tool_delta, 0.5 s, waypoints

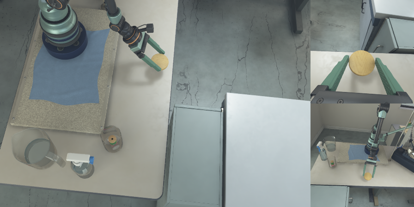R 68 1092 630, 67 72 -20, -19 -9 -98, 69. Camera 1166, 4 92 38, 100 -5 0

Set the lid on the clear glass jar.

R491681431465491538490
